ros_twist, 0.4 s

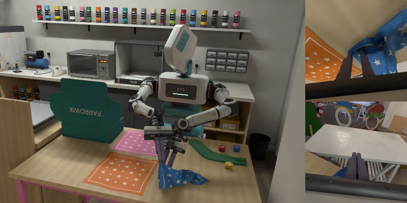R 814 37 191, 84 35 -41, 38 -93 0, 2. L 659 18 23, 51 -20 -84, 38 93 0, 23. Base. Camera 1704 224 747, -92 -24 -32, -27 96 4

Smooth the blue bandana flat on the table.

right_twist: {linear: {x: 0.000, y: 0.000, z: 0.000}, angular: {x: 0.00, y: 0.00, z: 0.00}}
right_gripper: {position: 0.000}
left_twist: {linear: {x: 0.000, y: 0.000, z: -0.004}, angular: {x: 0.00, y: 0.00, z: 0.00}}
left_gripper: {position: 0.027}
cmd_vel: {linear: {x: 0.000, y: 0.000}, angular: {z: 0.000}}
